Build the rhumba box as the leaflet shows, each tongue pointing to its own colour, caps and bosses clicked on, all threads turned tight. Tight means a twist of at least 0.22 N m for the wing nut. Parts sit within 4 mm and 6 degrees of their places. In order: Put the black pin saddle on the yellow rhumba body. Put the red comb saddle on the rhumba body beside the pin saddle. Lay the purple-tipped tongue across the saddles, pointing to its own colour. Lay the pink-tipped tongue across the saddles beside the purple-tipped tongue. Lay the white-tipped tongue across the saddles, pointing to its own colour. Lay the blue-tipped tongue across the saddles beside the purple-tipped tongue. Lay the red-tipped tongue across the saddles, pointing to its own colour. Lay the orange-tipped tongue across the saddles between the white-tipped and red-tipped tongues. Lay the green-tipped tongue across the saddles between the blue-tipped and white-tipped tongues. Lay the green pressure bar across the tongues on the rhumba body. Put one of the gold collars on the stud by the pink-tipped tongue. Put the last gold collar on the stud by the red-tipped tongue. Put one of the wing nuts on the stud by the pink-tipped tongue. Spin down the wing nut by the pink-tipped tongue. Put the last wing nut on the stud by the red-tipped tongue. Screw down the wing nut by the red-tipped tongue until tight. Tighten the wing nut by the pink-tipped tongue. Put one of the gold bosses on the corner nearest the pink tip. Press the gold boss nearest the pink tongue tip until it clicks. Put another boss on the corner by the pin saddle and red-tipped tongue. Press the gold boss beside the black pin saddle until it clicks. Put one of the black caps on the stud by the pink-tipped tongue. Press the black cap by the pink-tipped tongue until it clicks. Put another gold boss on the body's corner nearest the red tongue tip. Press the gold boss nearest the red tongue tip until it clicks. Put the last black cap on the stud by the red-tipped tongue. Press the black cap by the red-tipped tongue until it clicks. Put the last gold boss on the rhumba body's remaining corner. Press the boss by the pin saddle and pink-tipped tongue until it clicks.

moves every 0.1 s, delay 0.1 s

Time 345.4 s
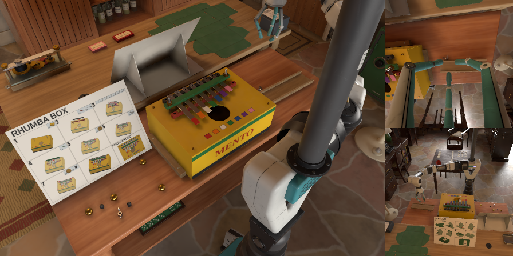C549 R584683545497600497600503503035t500476700i521512699m479512699e630634470

B500463500
B500472500
B500481500
B500490499
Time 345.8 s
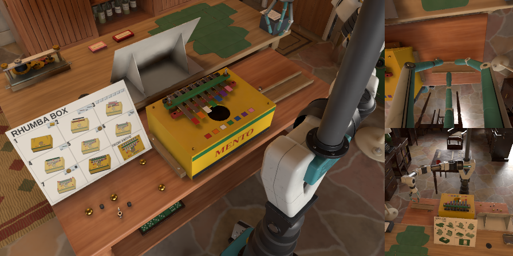C549 R595683554497600497600503504035t500476700i521512699m479512699e642634481

hold
hold
hold
hold
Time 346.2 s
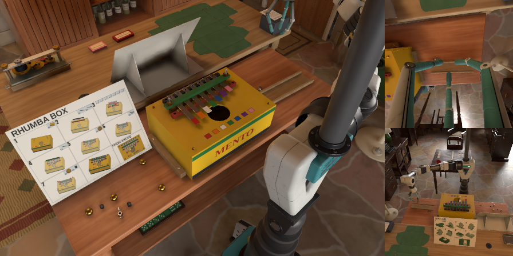C549 R596683554497600498600503503035t500476700i521512699m479512699e644634483

hold
hold
hold
hold
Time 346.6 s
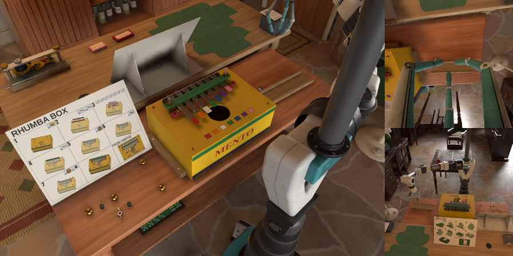C549 R596683555497600497600503503035t500476700i521512699m479512699e644634483

hold
R497497494498503497500
R493497490496508494500
R485507482493515488500
R478520475490522482500
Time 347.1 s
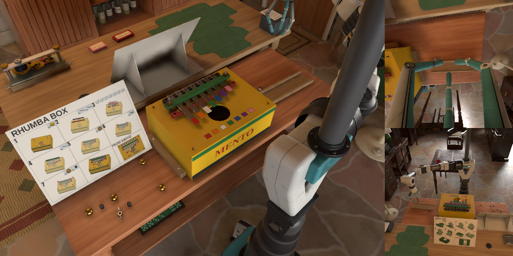C549 R596683554499600496600501501035t500476700i521512699m479512699e643634483

R473533468488528476500
R470542466488531472500e445500516
R470548465490531471500e442501515
R472552467492528471500e441503511
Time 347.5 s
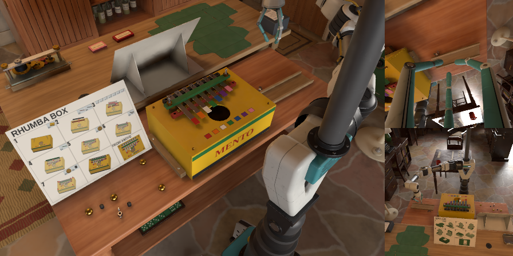C549 R591689546515598484596482480035t500476700i521512699m479512699e631635487

R476557470495524473500e442510509
R480562474497520477500e446520508
R485564480498516482500
R490564485499512487500
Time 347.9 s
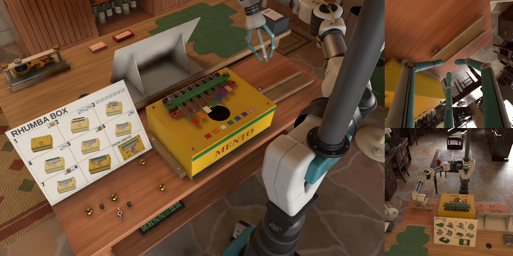C549 R583708534539586467573449455035t500476700i521512699m479512699e614636490

R494559490499507492500
R497552493500504495500
R499538495
R500526496
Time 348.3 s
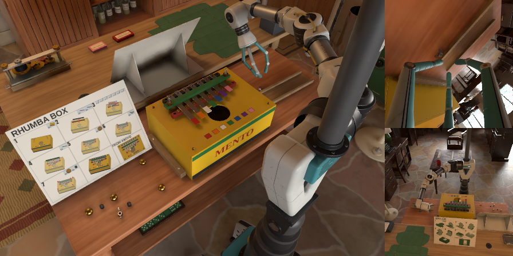C549 R581725531545580461562441449035t500476700i521512699m479512699e604646491

R500514498
hold
hold
hold
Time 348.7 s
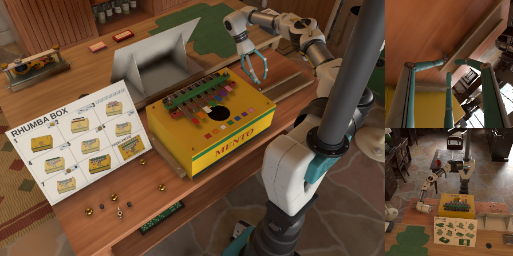C549 R580734530546580461561440448035t500476700i521512699m479512699e602650491

hold
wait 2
Rt500519498i508504500m492504500
Rt500529490
Rt500529489
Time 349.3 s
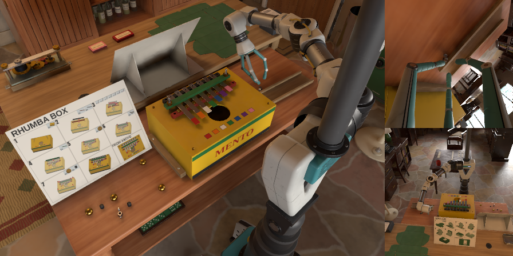C549 R580734530546580461561440448034t500489698i525515699m475515699e602650491

Rt500525488
Rt500520492
Rt500515493
Rt500508497
